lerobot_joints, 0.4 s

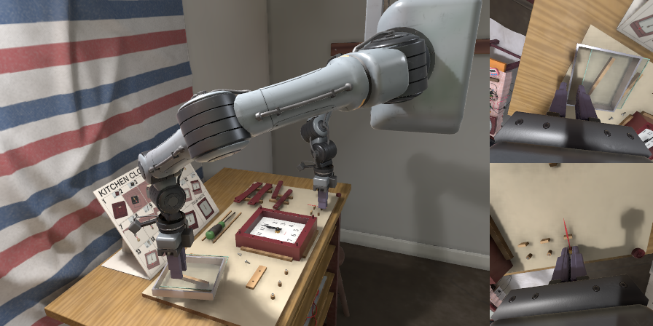R joints 69 45 -123 115 -50 -32 -26, 273 -223 39, 0 0 -100, -1 -100 0, 7. L joints 80 50 -110 83 -62 -4 -40, 492 361 116, 0 1 -100, 27 -96 -1, 20. Torso joints 730. Base. Camera -9 960 697, 41 -83 -37, -90 -42 -6
{"right_j1.pos": 69.3, "right_j2.pos": 44.7, "right_j3.pos": -123.4, "right_j4.pos": 115.3, "right_j5.pos": -50.1, "right_j6.pos": -32.3, "right_j7.pos": -26.4, "right_grip.pos": 8, "left_j1.pos": 79.8, "left_j2.pos": 49.6, "left_j3.pos": -110.0, "left_j4.pos": 83.5, "left_j5.pos": -61.9, "left_j6.pos": -3.8, "left_j7.pos": -40.4, "left_grip.pos": 22, "t1.pos": 729.6, "forward.pos": 0.0, "left.pos": 0.0, "turn_left.pos": 0.0}

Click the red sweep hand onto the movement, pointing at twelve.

{"right_j1.pos": 71.8, "right_j2.pos": 44.9, "right_j3.pos": -121.9, "right_j4.pos": 118.8, "right_j5.pos": -54.5, "right_j6.pos": -31.6, "right_j7.pos": -22.3, "right_grip.pos": 0, "left_j1.pos": 79.8, "left_j2.pos": 49.6, "left_j3.pos": -110.0, "left_j4.pos": 83.4, "left_j5.pos": -61.9, "left_j6.pos": -3.8, "left_j7.pos": -40.4, "left_grip.pos": 22, "t1.pos": 729.6, "forward.pos": 0.0, "left.pos": 0.0, "turn_left.pos": 0.0}
